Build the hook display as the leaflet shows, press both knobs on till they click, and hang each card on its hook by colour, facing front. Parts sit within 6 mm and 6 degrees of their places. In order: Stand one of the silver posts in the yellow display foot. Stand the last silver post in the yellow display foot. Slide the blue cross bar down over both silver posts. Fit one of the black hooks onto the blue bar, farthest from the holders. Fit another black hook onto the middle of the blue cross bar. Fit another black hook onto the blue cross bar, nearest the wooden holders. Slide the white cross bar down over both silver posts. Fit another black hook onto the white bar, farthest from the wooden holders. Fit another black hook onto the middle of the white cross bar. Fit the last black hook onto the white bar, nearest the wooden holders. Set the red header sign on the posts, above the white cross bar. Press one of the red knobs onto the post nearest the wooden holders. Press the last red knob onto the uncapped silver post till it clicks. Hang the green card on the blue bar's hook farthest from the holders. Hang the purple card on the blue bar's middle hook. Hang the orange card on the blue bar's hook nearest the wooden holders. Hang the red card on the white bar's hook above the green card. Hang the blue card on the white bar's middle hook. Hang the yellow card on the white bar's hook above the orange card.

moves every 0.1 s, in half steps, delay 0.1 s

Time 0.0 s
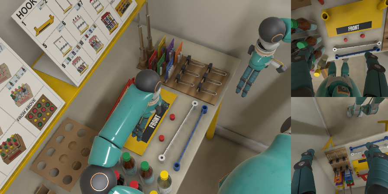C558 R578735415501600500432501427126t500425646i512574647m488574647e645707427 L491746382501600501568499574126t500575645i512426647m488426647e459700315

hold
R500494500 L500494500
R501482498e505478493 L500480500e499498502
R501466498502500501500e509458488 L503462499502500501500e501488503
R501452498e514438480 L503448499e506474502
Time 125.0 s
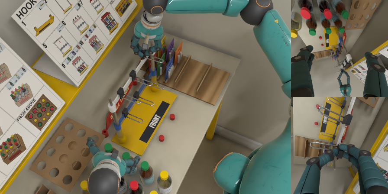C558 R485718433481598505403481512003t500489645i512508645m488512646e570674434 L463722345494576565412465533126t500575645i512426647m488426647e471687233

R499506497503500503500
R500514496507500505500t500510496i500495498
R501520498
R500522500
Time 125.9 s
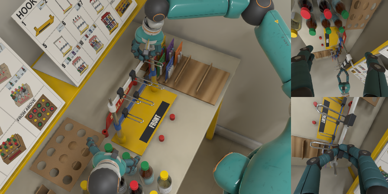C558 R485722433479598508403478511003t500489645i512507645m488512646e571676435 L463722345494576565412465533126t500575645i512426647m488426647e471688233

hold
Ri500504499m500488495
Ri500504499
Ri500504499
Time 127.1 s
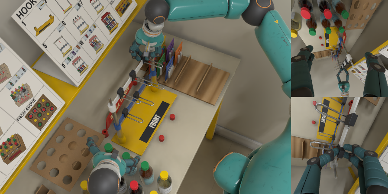C558 R485725433479597509403478512008t500490645i512518644m488512647e571676436 L463722345494576565412465533126t500575645i512426647m488426647e471687233

hold
hold
Rt500505498i500504500m500494497
Rt500501500i500499500m500499500
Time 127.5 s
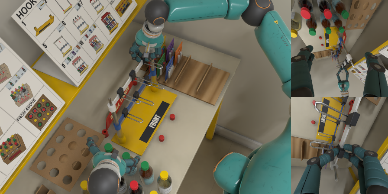C558 R485726433479597508403478512008t500490645i512518644m488512647e571677436 L463722345494576565412465533126t500575645i512426647m488426647e471688233

Rt500498500i500501500m500501500
Rt500497500i500502500m500502500
Ri500501500
Ri500498500
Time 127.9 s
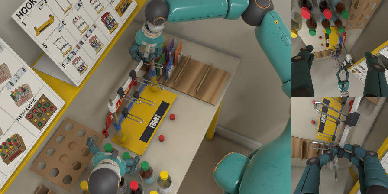C558 R485726433479597508403478512012t500488645i512519644m488514647e571677436 L463722345494576565412465533126t500575645i512426647m488426647e471687233

Ri500495500
Rt500496500i500495501m500503500
Rt500495501i500498502
hold
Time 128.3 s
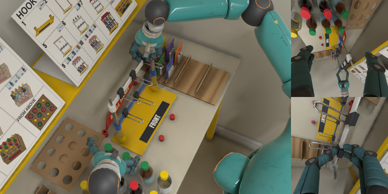C558 R485726433479597508403478512013t500486645i512517644m488516647e571677436 L463722345494576565412465533126t500575645i512426647m488426647e471688233

Rt500498500
hold
hold
R505478498
R510462495
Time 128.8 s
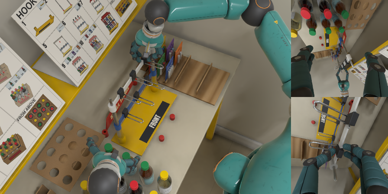C558 R485725433479597508403478512018t500482645i512516646m488518647e571677436 L463722345494576565412465533126t500575645i512426647m488426647e471688233

R508470497e505480498
R503492499t500499500i500501500
Ri500501501
hold
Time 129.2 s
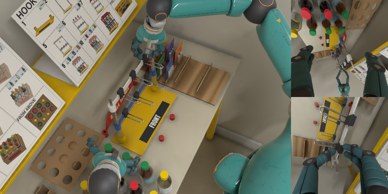C558 R487721432479597508403478512018t500482645i512516646m488518647e572674435 L463722345494576565412465533126t500575645i512426647m488426647e470688233

Ri500501501
hold
R501500498
R505500498 B503500500
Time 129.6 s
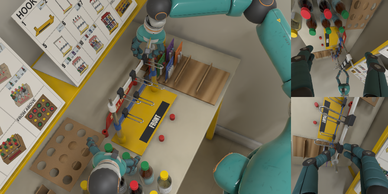C558 R486720432479597508403478512020t500481645i512518647m488518647e572674435 L463722345494576565412465533126t500575645i512426647m488426647e470688233

R513500494 B506500500
R515500493 B510500500
R519502490 B512500500
R521500489 B513500500
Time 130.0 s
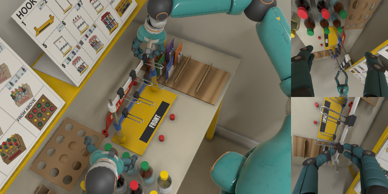C558 R487720432479597508403478512020t500481645i512518647m488518647e572674437 L461722346494576565412465533126t500575645i512426647m488426647e468688234

R524500488 B514500499
R525500486 B514500499
R521502489 B513500500
R519502490 B512500500
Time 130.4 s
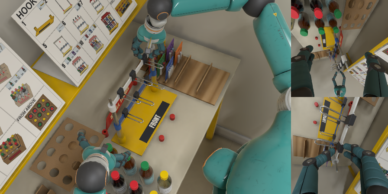C558 R487720432479597509403478512020t500481645i512518647m488518647e572673441 L455722349494576565412465533126t500575645i512426647m488426647e463688237

R516498491 B509500500
R513498494 B506500500
hold
hold
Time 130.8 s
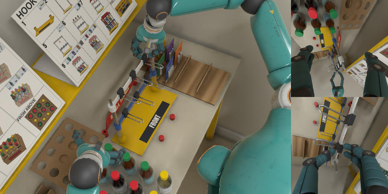C558 R486720433479597508403478512020t500481645i512518647m488518647e571673444 L452722351494576565412465533126t500575645i512426647m488426647e459688239

hold
hold
hold
R511478517495502502500
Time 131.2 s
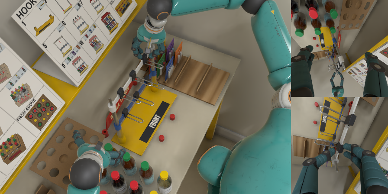C558 R487720432479597508403478512020t500481645i512518647m488518647e571673444 L452722351494576565412465533126t500575645i512426647m488426647e459688239

R521456536490504505500
R530448556483508506500
R531456570477508509500
R525480576477508509500
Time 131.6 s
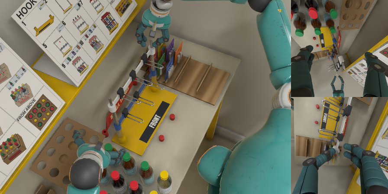C558 R490713439476597502404476517020t500481645i512518647m488518647e577672445 L452722351494576565412465533126t500575645i512426647m488426647e459688239

R516506577480508507500
R504538572480508507500
R497562565479508509500
R485582550477508509500e495534509
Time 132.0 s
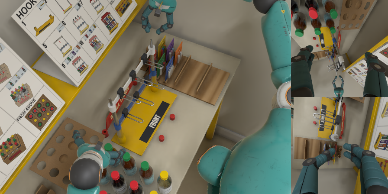C558 R494715456470594486407474528020t500481645i512518647m488518647e582676447 L452722351494576565412465533126t500575645i512426647m488426647e459688239

R477594538477510509500
R467598526476510508500
R459598512476508508500
R451596499476508508500
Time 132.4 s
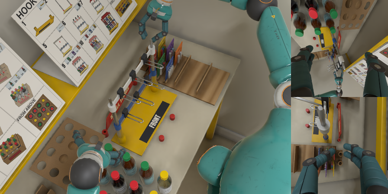C558 R488735463463588472411475538020t500481645i512518647m488518647e579686449 L452722351494576565412465533126t500575645i512426647m488426647e459688239

R446592486476506506500
R442584473474506505500
R441578463475506503500
R445580453475504503500e444556479
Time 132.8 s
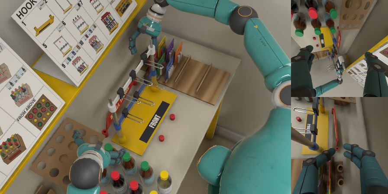C558 R476754459458580457414480547020t500481645i512518647m488518647e567699448 L452722351494576565412465533126t500575645i512426647m488426647e459688239

R451578449478504502500e447554476
R462570453480504501500
R474556462484502502500
R489536479491502501500
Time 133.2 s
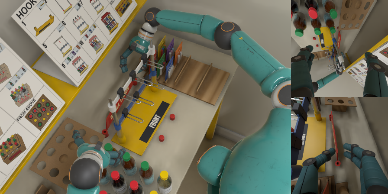C558 R467769448456572446415487552020t500481645i512518647m488518647e556711442 L452721351494576565412465533126t500575645i512426647m488426647e459688239

R497512492
R500498500499500502500
hold
hold
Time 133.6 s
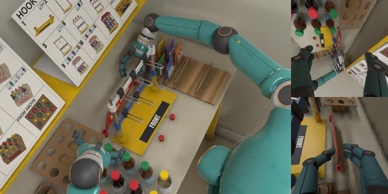C558 R466772446455570444416487552020t500481645i512518647m488518647e554715441 L452722351494576565412465533126t500575645i512426647m488426647e459688239

hold
hold
R495516492501500498500t500501499i500498499m500498499
R492532482499498497500t500505499i500495499m500495499
R490542475t500501500i500498500m500498500
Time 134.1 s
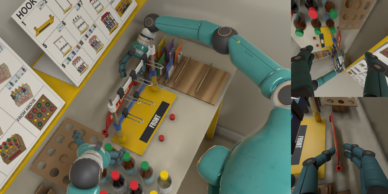C558 R465773446455570444416488552019t500481645i512518647m488518647e554716440 L452722351494576565412465533126t500575645i512426647m488426647e459688239

R488540476t500504499i500496499m500497499
R491532479t500499501i500502500m500502500
R493524485
R497512492t500498501m500502501
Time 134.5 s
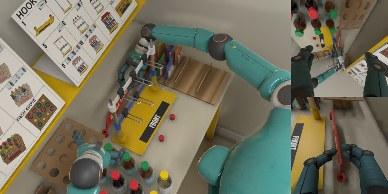C558 R463781441456570443415489551013t500484644i512514646m488515646e551721438 L452722351494576565412465533126t500575645i512426647m488426647e459688239

R499506497
hold
hold
Rt500504500i500497500m500495500
Rt500505500i500496500
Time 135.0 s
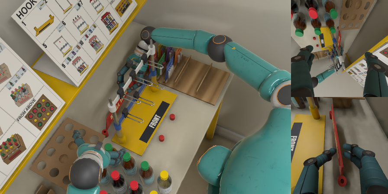C558 R463783440456570443415489551017t500483645i512517646m488517647e551722437 L452722351494576565412465533126t500575645i512426647m488426647e459688239

Rt500505500i500496500m500494500
Rt500505500i500496500m500494500
Rt500505500i500496500m500494500
Rt500505500i500496500m500494500
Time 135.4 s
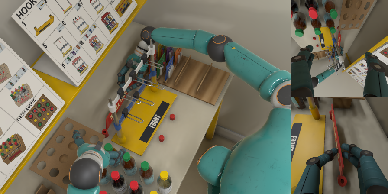C558 R463783440456570443415489551006t500488645i512512646m488511647e551722437 L452722351494576565412465533126t500575645i512426647m488426647e459688239

Rt500500499i500495500m500499499
Rt500499500i500495500m500499499
Rt500506498i500497499m500494498
Rt500517493i500493496m500487495
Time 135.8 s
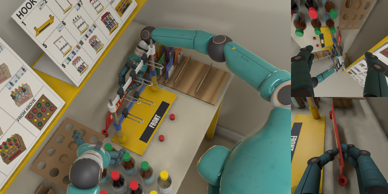C558 R463783440456570443415489551002t500489646i512508647m488508647e551722437 L452722351494576565412465533126t500575645i512426647m488426647e459688239

Rt500525487i500486492m500481491
Rt500525485i500483491m500479489
R500498500t500524486i500482491
R500490500
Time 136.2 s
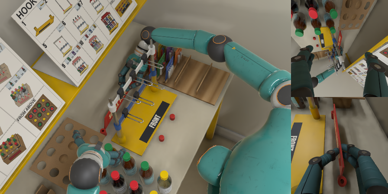C558 R463783440456570443415489551000t500493645i512508646m488507647e551722437 L452722351494576565412465533126t500575645i512426647m488426647e459688239

R500480500t500523486
R501464503
R505450510499502502500e522468521
R515434529500506504500e533460525
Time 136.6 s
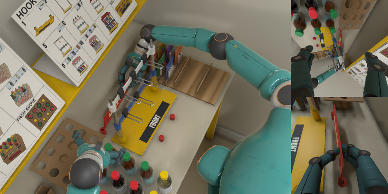C558 R463779440456570443415489551000t500493645i512508646m488507647e552719439 L452722351494576565412465533126t500575645i512426647m488426647e459688239

R523426547500508506500e539460526
R531418559500508506500
R540424558500506504500
R546416552500506504500
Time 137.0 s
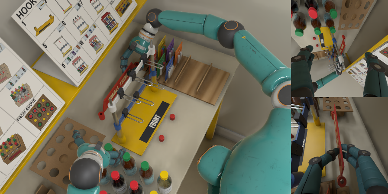C558 R467764449451569446418485556000t500493645i512508646m488507647e560711444 L452722351494576565412465533126t500575645i512426647m488426647e459688239

R552414543499504504500
R553412529497502501500
R547404518e543448510
R531396510e524444505
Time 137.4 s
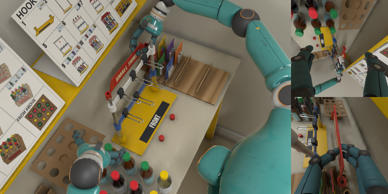C558 R478745459448567448421484559000t500493645i512508646m488507647e571702449 L452722351494576565412465533126t500575645i512426647m488426647e459688239

R516392502499500497500
R504396484
R499394470499500497500
R500402451i500481490
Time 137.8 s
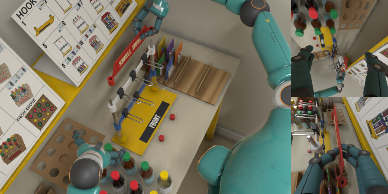C558 R482723459448568448421485559000t500493645i512508646m488507647e575691449 L452722351494576565412465533126t500575645i512426647m488426647e459688239

R503412437499500497500
R503422426e523460496
R503430420499498497500e519462495
R504444422
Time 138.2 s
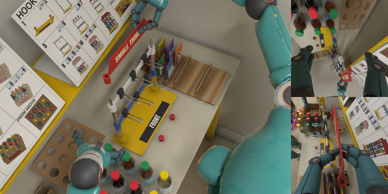C558 R482704446449569448421486559000t500493645i512508646m488507647e578682448 L452722351494576565412465533126t500575645i512426647m488426647e459688239

R502460432
R502486456498500499500
R502506477
R501510492
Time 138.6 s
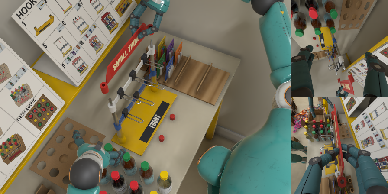C558 R483695432450569447420487559000t500493645i512508646m488507647e581678448 L452722351494576565412465533126t500575645i512426647m488426647e459688239

hold
hold
hold
hold
R501512503499496502500
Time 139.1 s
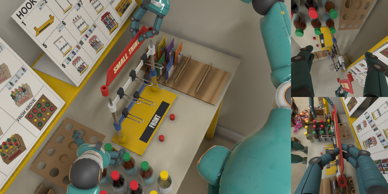C558 R483696431450569447420488559000t500493645i512508646m488507647e582679448 L452722351494576565412465533126t500575645i512426647m488426647e459688239

R501522503499492502500
R501524503
R500520500500496500500
R501512498
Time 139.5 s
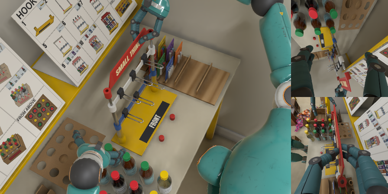C558 R483700431452568445418487556000t500493645i512508646m488507647e582680448 L452722351494576565412465533126t500575645i512426647m488426647e459688239

hold
R502500501
hold
hold
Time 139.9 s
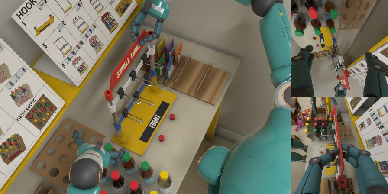C558 R483702431452568445418487555000t500493645i512508646m488507647e582681448 L452722351494576565412465533126t500575645i512426647m488426647e459688239

hold
R500506500
R499514502
R501518503
R500516500
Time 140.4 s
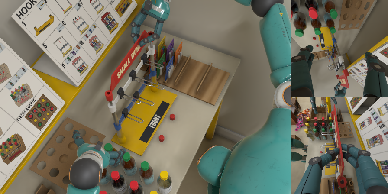C558 R483703431452568445418487555000t500493645i512508646m488507647e582682448 L452722351494576565412465533126t500575645i512426647m488426647e459688239

R500510500
hold
hold
hold
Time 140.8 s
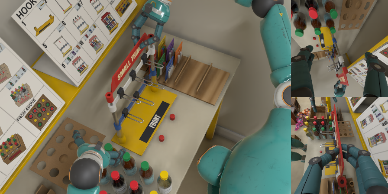C558 R483705431452568445418487555000t500493645i512508646m488507647e582682449 L452722351494576565412465533126t500575645i512426647m488426647e459688239

hold
R500516500
R500530500
R500532500500502500500
R500524500
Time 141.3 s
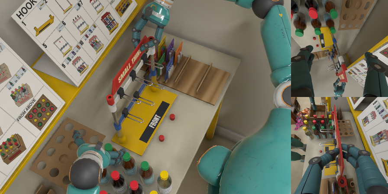C558 R483710431452568445418487555000t500493645i512508646m488507647e583684449 L452722351494576565412465533126t500575645i512426647m488426647e459688239

R502514501
hold
R500500500t500522487i500480489m500479490
hold
hold
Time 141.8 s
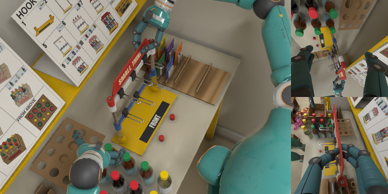C558 R483712431452568445418487556000t500493645i512508646m488507647e584685449 L452722351494576565412465533126t500575645i512426647m488426647e459688239

hold
Rt500512494i500490495m500489495
Rt500501500i500499500m500499500
Rt500499500i500501500m500501500
Rt500498500i500503500m500503500
Rt500497499i500503499m500504499
Rt500495499i500505499m500506499
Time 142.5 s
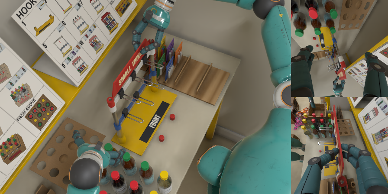C558 R483712431452568445418487556003t500490646i512510647m488509647e584685449 L452722351494576565412465533126t500575645i512426647m488426647e459688239

Rt500495500i500504500
Ri500502501m500503500
hold
hold
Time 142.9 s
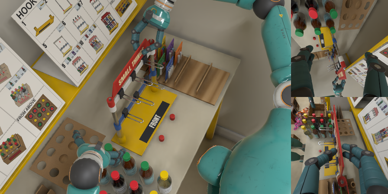C558 R483712431452568445418487556013t500485645i512515646m488515646e584685449 L452722351494576565412465533126t500575645i512426647m488426647e459688239

R505476510t500491500i500509500m500509500e501484496
R512450520502500501500t500490500i500510500m500510500
R516440519502498501500
R520450514505498498500
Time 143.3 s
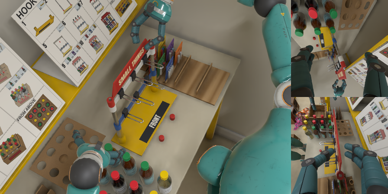C558 R485705434452569446418486556028t500477645i512522647m488522647e584682449 L452721351494576565412465533126t500575645i512426647m488426647e459688239

R535458503510496495500
R556470489516492491500
R571494471520490488500
R578520459522490487500
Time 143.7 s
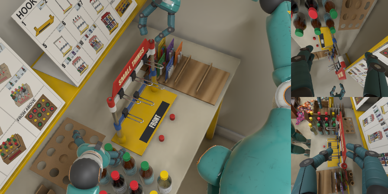C558 R492698434456574449416486552032t500475645i512524647m488524647e587678448 L452722351494576565412465533126t500575645i512426647m488426647e459688239

R572546451522490487500
R563568447521490484500
R550584446521490484500
R540590451520490488500
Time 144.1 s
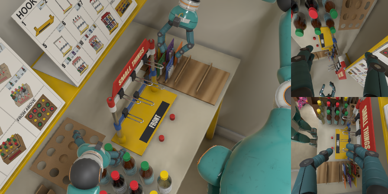C558 R509709423469586461410487543032t500475645i512524647m488524647e600676447 L452722351494576565412465533126t500575645i512426647m488426647e459688239

R532596455518490487500e511502500
R525600458518492487500
R517602461519492490500
R510606468519492490500
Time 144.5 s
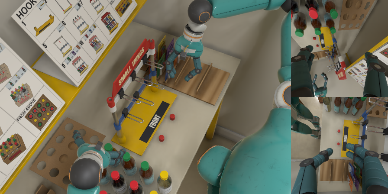C558 R516730414479594472407489535032t500475645i512524647m488524647e602677447 L452722351494576565412465533126t500575645i512426647m488426647e459688239

R503608475519492490500
R496610481519494490500
R489610489521494491500
R482610497521494491500e431542506
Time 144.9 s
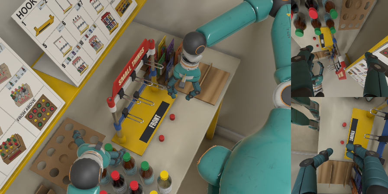C558 R517754409487598484404492528033t500475645i512524647m488524647e593684449 L452722351494576565412465533126t500575645i512426647m488426647e459688239

R476606506520494493500e431544501
R472600511519494495500e434548498
R477586510515496495500e446546496
R481560510511498498500
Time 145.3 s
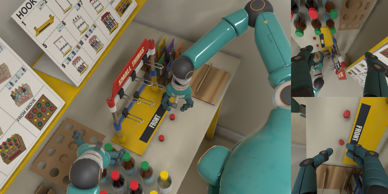C558 R512777411493600497403494522033t500475645i512524647m488524647e578694450 L452722351494576565412465533126t500575645i512426647m488426647e459688239

R492532505
hold
R500500500502498501500
hold
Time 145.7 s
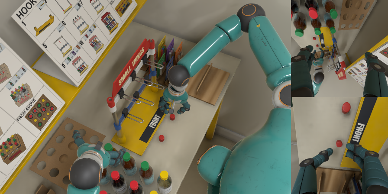C558 R510782412494600501403494522033t500475645i512524647m488524647e573699449 L452722351494576565412465533126t500575645i512426647m488426647e459688239

R500500500500500500500
hold
hold
R499524497
R498548495
